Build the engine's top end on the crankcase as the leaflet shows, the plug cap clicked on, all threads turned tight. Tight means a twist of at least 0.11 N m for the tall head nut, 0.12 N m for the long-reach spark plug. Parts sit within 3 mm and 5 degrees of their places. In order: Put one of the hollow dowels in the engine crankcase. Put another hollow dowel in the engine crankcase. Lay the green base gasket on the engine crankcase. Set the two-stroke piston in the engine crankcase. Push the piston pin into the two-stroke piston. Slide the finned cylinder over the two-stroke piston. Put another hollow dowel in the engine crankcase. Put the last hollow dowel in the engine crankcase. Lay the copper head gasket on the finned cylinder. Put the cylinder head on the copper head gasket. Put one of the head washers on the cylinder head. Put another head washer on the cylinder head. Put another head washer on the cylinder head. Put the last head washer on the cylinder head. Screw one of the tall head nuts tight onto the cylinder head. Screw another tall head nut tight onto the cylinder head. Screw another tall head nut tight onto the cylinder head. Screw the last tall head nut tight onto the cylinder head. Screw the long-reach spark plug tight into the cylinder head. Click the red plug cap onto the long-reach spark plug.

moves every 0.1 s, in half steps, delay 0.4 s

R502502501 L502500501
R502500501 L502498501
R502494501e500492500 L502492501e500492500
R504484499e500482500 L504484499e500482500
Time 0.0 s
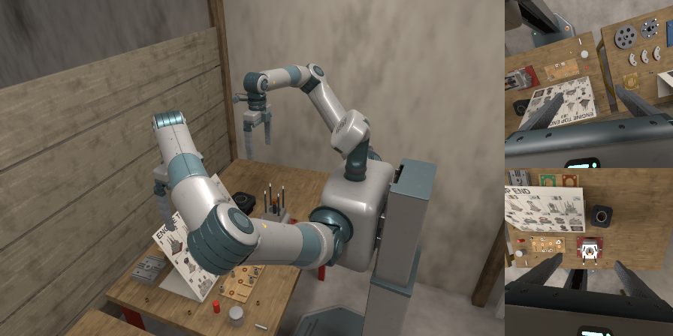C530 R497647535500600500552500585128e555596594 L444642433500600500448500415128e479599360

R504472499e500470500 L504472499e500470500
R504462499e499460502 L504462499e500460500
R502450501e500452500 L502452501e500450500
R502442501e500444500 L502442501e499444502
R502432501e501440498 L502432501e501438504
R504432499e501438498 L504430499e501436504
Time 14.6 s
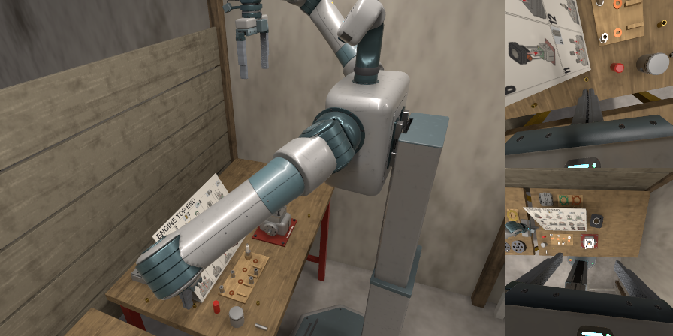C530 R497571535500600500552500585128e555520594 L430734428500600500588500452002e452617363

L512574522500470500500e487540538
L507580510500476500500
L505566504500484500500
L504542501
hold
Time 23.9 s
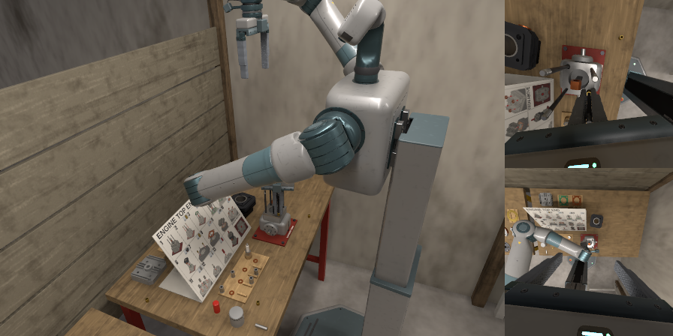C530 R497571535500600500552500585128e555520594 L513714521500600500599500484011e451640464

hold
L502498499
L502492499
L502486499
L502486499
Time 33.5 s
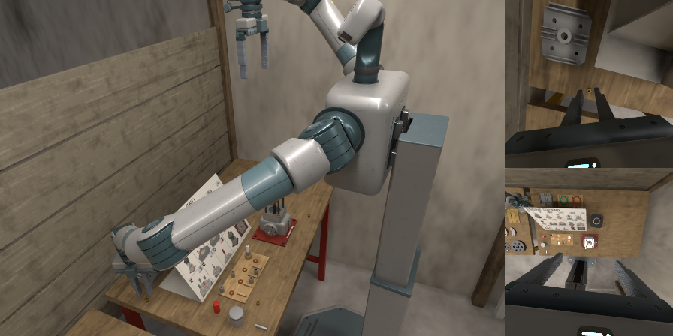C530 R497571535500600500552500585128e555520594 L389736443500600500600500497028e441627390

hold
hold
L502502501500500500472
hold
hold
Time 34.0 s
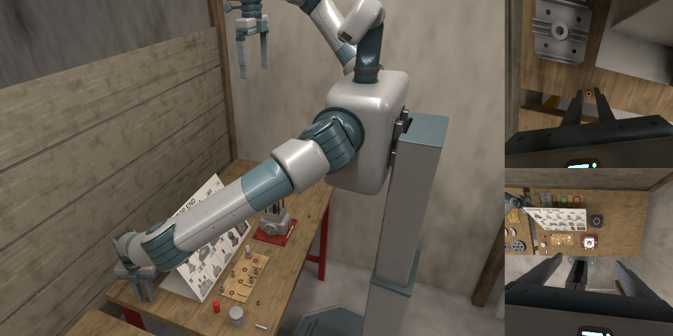C530 R497571535500600500552500585128e555520594 L389742443500600500600500497028e442631392

hold
hold
hold
L502480499e493482494
L502456499
L501418498
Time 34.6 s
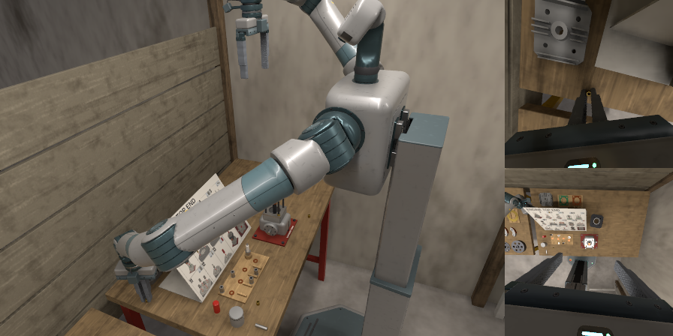C530 R497571535500600500552500585128e555520594 L389742443500600500600500497011e442631393

L502388499
L502364499
L504352499
L504348499
L504346501
L504346501498502499500
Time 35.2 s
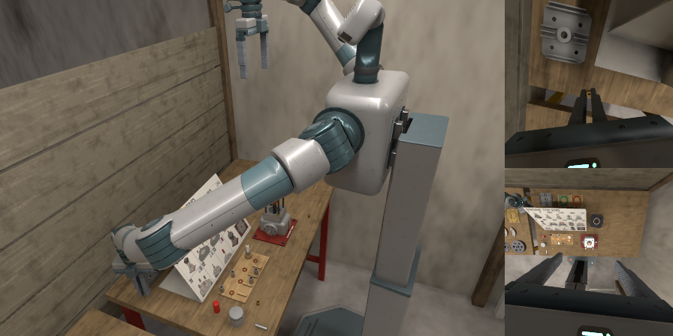C530 R497571535500600500552500585128e555520594 L389733443500600500600500497011e441625388

L508346502498504499500
L518348511498506499500
L531352521501508498500e496438486
L555368540501510498500
L574388556500510500500
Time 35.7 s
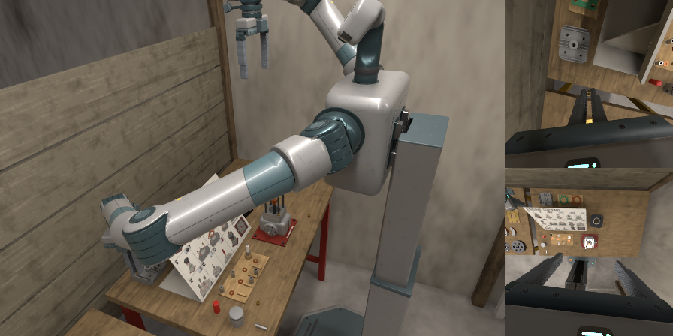C530 R497571535500600500552500585128e555520594 L389704443500600500600500497011e441611379

L595418575498510499500
L608446587498510499500
L617470593501510498500
L620486596501510498500
L622496597501510498500
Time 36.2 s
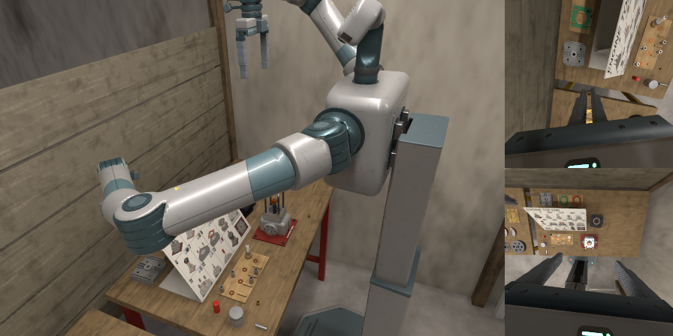C530 R497571535500600500552500585128e555520594 L396677448500600501600500491011e440600376

L624502597501510498500e475510574
L624504599501510498500e474510584
L624504599500510500500e474508592
L624504599500510500500e476512601
L624504597500510500500e478512608
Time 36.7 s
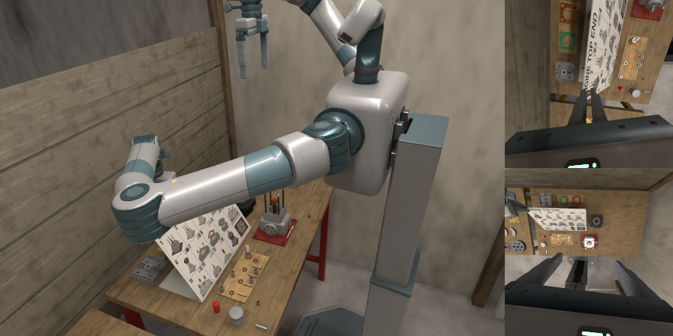C530 R497571535500600500552500585128e555520594 L417670466500600500599500485011e437599383

L624504597501510498500
L622504597501510498500
L622504599501510498500
L624504599502510501500
L624504599502510501500
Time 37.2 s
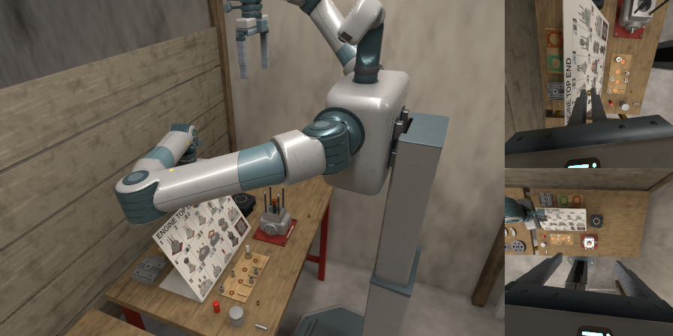C530 R497571535500600500552500585128e555520594 L439670485499600500598501478011e432601401

L624504597502510501500
L624504597501510498500e522512650
L624504597501510498500
L622504597500510500500
L622504597500510500500
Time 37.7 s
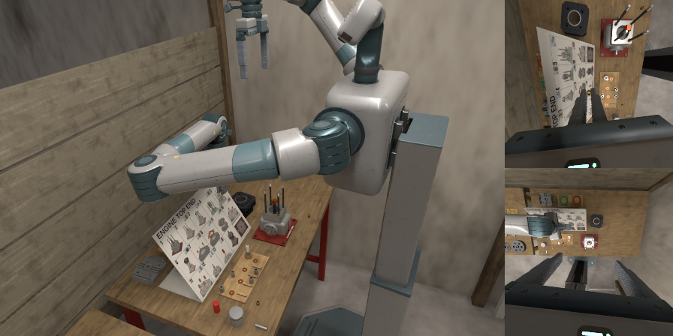C530 R497571535500600500552500585128e555520594 L462671504500600500596500472011e430605426

L622506597502510501500
L621514594502510501500
L605540584502508499500
L587566568502508499500
L558576544
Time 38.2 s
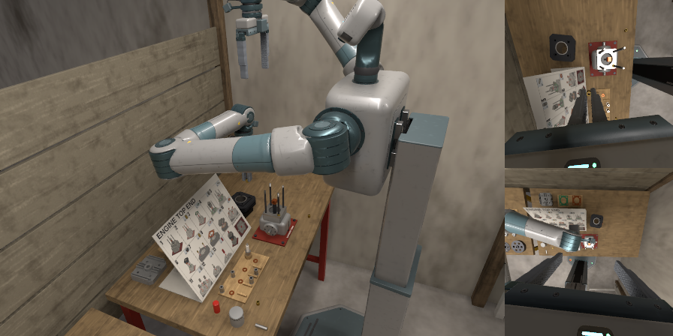C530 R497571535500600500552500585128e555520594 L483671522500600499594500466011e436607456

L533570524502506501500
L514548508
hold
hold
hold
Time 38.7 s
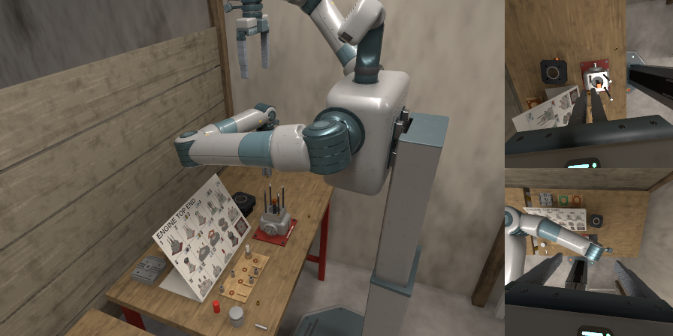C530 R497571535500600500552500585128e555520594 L504679539500600499592500461011e447613477

hold
hold
hold
hold
L501502496
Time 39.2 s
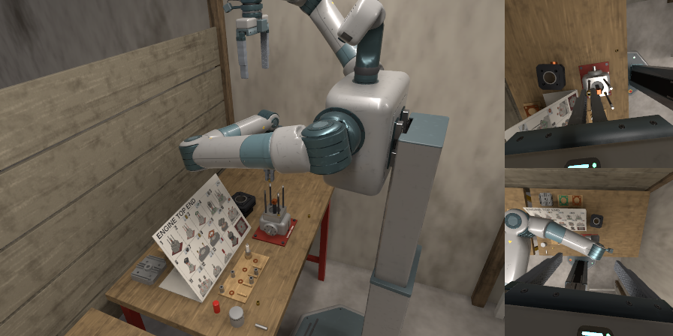C530 R497571535500600500552500585128e555520594 L506685541500600500591500459011e449617478

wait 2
L501504496
L501508496
L501516496
L501524496
L501530498
L501534498
L501538498
L501548496
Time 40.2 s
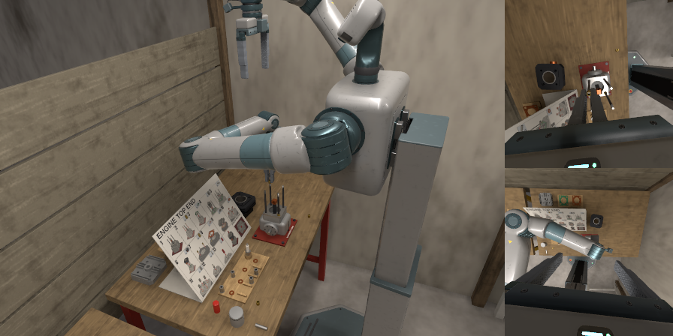C530 R497571535500600500552500585128e555520594 L506686540500600500591500459011e449617478

L501570496
L501592498
L501606498
L501608498
L501590498
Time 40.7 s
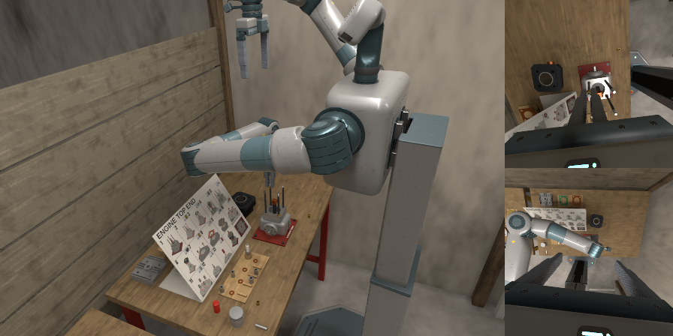C530 R497571535500600500552500585128e555520594 L506693540500600500591500459011e449621477

L501568496
L501540498
L501522498500500500510
L501508498500500500506
hold
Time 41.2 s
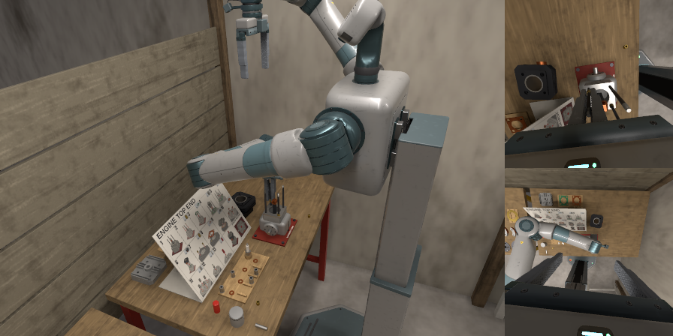C530 R497571535500600500552500585128e555520594 L506712540500600500591500459011e453632475

hold
hold
L501492498
L501484498
L501484498
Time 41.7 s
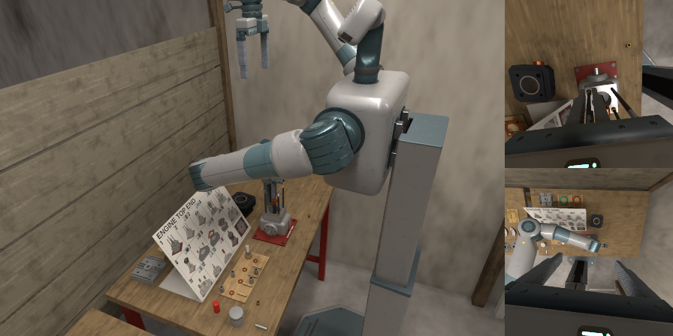C530 R497571535500600500552500585128e555520594 L506716540500600500591500459017e454634475

hold
L502496499
hold
L502500499500500500492
hold
hold
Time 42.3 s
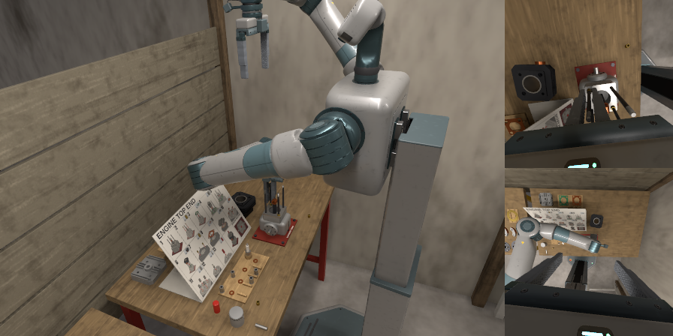C530 R497571535500600500552500585128e555520594 L505713540500600500591500459017e453633475

hold
hold
hold
hold
hold
hold
